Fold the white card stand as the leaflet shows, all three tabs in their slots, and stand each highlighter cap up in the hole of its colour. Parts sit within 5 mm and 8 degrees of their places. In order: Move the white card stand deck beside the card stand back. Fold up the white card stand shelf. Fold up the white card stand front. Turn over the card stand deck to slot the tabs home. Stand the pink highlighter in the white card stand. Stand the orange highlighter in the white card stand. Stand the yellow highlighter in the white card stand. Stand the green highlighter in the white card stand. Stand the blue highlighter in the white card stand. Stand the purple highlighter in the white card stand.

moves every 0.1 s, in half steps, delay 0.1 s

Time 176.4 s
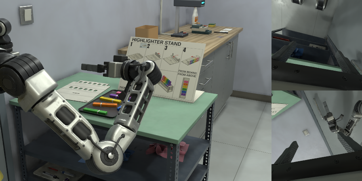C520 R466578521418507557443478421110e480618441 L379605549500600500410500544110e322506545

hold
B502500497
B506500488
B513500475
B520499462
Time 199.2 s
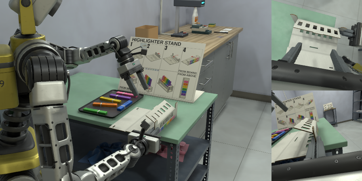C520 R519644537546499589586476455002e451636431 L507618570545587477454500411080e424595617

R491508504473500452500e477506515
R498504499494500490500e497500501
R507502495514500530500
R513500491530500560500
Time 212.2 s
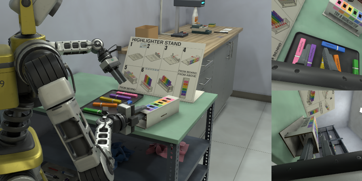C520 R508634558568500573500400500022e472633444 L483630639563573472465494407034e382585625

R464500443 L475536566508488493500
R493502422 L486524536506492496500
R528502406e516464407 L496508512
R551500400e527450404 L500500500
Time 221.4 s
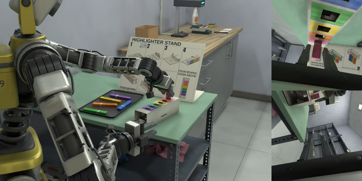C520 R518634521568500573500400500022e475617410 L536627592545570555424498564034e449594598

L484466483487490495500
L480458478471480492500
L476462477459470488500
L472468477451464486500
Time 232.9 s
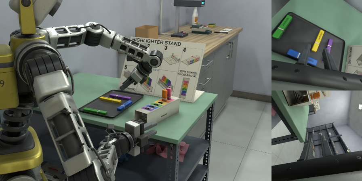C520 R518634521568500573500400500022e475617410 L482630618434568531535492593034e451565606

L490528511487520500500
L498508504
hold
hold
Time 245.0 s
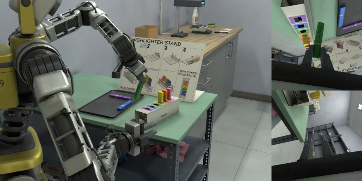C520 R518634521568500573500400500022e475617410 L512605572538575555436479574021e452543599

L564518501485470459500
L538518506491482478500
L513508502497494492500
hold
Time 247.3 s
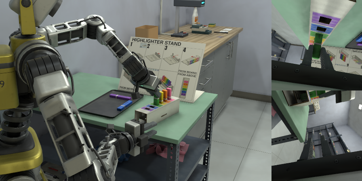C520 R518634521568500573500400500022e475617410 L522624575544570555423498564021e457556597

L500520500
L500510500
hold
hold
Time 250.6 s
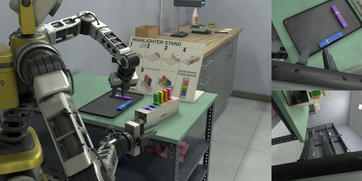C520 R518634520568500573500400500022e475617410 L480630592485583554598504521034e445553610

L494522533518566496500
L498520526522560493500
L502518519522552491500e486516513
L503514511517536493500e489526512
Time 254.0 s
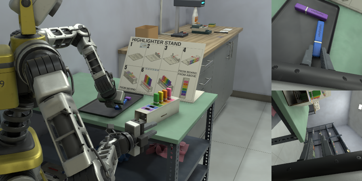C520 R518634521568500573500400500022e475617410 L480647603522571567595500469021e437568617

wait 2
L490474488501482494500
L479450476502462487500
L477444466504450479500
L479450462505442473500e540498471
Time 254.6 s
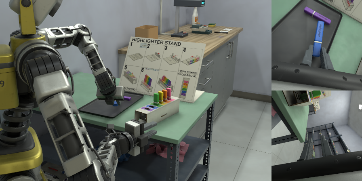C520 R518634521568500573500400500022e475617410 L477639598512568572599491492021e440568615

L486448457506440467500e551478461
L495444453507440463500e554462451
L503446450508444459500e554450447
L513448453508446454500e549442444
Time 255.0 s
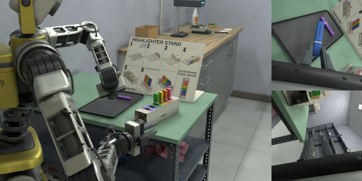C520 R518634521568500573500400500022e475617410 L475627588498563577587463533021e451561605

L520452456507450452500e539436441
L528454458504454448500e531432439
L533458461503456445500e523432442
L539460464502458443500e517428437
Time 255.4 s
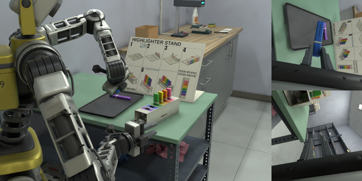C520 R518633520568500573500400500022e475617410 L481617579494562578550434556021e458546593

L543468468500462442500e509440446
L546470472497466440500e504464466
L549472475493468438500
L552476477492470437500
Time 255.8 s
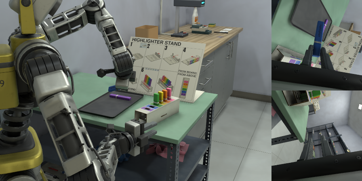C520 R518634521568500573500400500022e475617410 L492609572503565576493425565021e459537584

L553478480489472438500
L552482482484474438500
L553484484480474438500
L552488486477476439500
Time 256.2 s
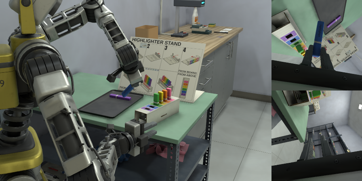C520 R518634521568500573500400500022e475617410 L503606568518569570453443568021e459536585

L552492491475478440500e490498515
L549498491471480443500e488504523
L542504497470484449500e489520535
L533508501472488459500e490526537
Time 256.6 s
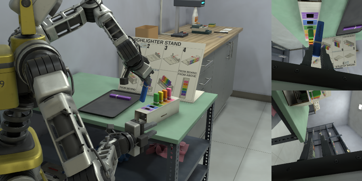C520 R518634520568500573500400500022e475617410 L513605566538571560426484566021e457538590

L519506503483492476500
hold
hold
hold
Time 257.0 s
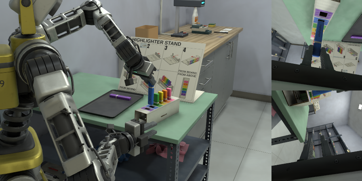C520 R518634520568500573500400500022e475617410 L516606567543571556423497564021e456540593

hold
hold
L507504508
L512510515
L508514511
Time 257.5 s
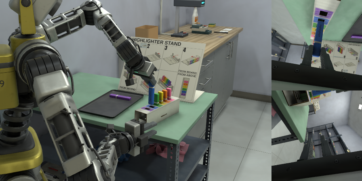C520 R518634521568500573500400500022e475617410 L517607568543571556423496564021e456541593

L503514504
L500518500
L500522500
L499532502
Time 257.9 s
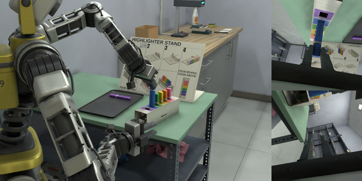C520 R518634521568500573500400500022e475617410 L517612569543571556423497564021e457543593

L497542501
L498542499e510518494
L500536500
L500530500
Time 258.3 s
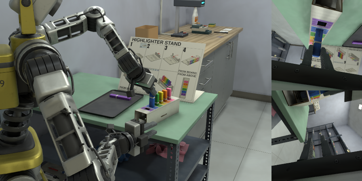C520 R518634521568500573500400500022e475617410 L517620569543571556423496564021e459548592

L499530502
L500526500
L500520500
L498512499
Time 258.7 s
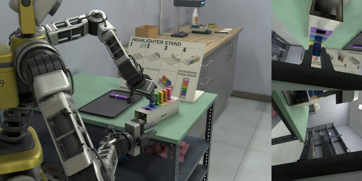C520 R518634521568500573500400500022e475617410 L517625569543571556423496564021e460551592

hold
hold
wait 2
L500500500500500500513
hold
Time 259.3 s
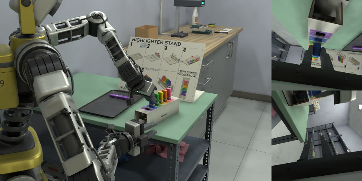C520 R518634521568500573500400500022e475617410 L517626569543571556423496564026e460552592

hold
hold
L501498498
L496490494
L490478493497498501500
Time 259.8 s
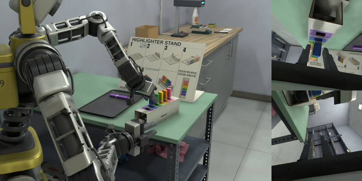C520 R518634521568500573500400500022e475617410 L517625568543571556423496564034e460551592

L478464504486490497500
L466458518470478493500e454470555
L458468539455468491500
L453484557447462489500
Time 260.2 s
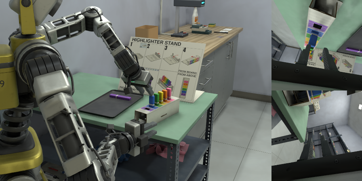C520 R518634520568500573500400500022e475617410 L509617574538582543413516547034e451547603

L450498571443460489500
L448506579442458491500
L449510582444458491500e369532577
L450516585444458491500e367534558
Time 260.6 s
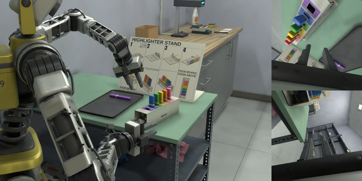C520 R518634521568500573500400500022e475617410 L499618589535591520406533512034e425553623

L452518585445456490500e369536541
L451520587446454491500
L451522587446456491500
L453524588446456491500
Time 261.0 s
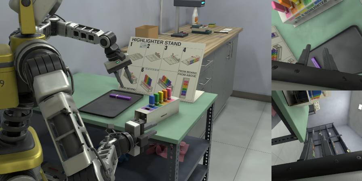C520 R518634521568500573500400500022e475617410 L488622608540591494413536466034e397561629

L452528590448454492500
L453530593448454492500
L453532593446454491500
L454534591449454490500
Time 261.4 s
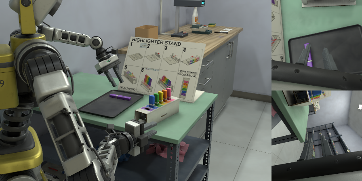C520 R518634521568500573500400500022e475617410 L476630630554580472438515423034e381566627

L459536580455458491500
L468534562464466491500
L484520535480480494500
L495506509
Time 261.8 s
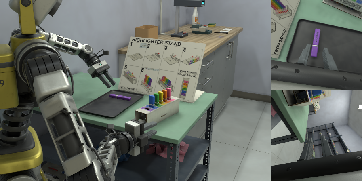C520 R518634521568500573500400500022e475617410 L470635642564570469456500410034e378568626

hold
hold
hold
L503502499
L506514496
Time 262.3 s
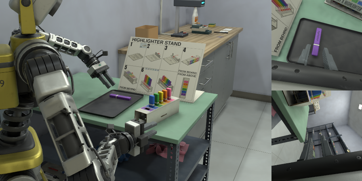C520 R518634521568500573500400500022e475617410 L471635641564570469456500410034e378568626

L511528492
L514536489500502500500
L516536490
L512532495
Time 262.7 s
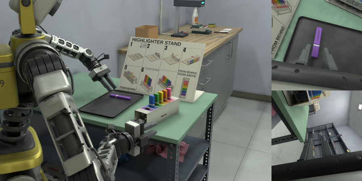C520 R518634521568500573500400500022e475617410 L473641640563570468455500411034e382570627

L506526496
L504520497
L503514499e508498502
L502506501
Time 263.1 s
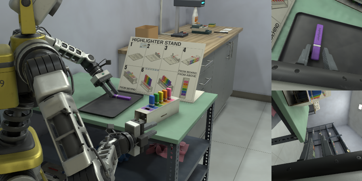C520 R518634521568500573500400500022e475617410 L474647639563570468455500411034e385571628

hold
hold
L498502499499500502466
hold
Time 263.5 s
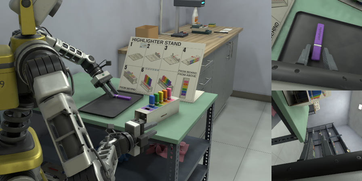C520 R518634521568500573500400500022e475617410 L475647639563571468455500411032e385571628

L500500500500500500500
hold
hold
hold
L501472485508512502500
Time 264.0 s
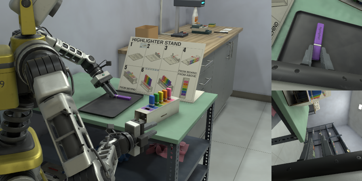C520 R518634521568500573500400500022e475617410 L474647639563571468454500411021e385571628

L501446471518526505500
L501442462528538507500
L504452457534548508500
L509454451537552510500
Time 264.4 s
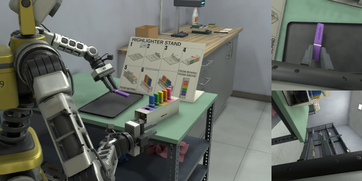C520 R518634521568500573500400500022e475617410 L475636631551580467432513428021e383567628

L516450443540552509500
L523450438543550508500
L526452435543550508500e547470504
L531454430545548509500e561468504
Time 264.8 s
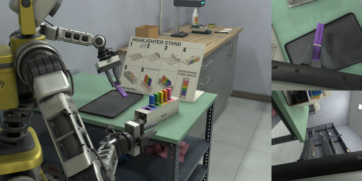C520 R518634521568500573500400500022e475617410 L479625618534592478410525465021e390562629

L536456426545546509500e572464501
L541458420546544508500
L545456417548544507500
L547460412549542505500
